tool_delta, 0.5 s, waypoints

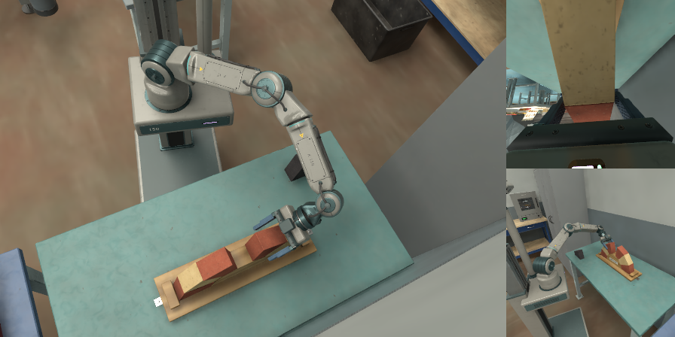R 151 1061 276, -72 60 -35, 44 0 -90, 88. Base. Camera 1234, 10 90 43, 99 -11 0

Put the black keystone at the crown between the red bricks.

R494473415500528500500
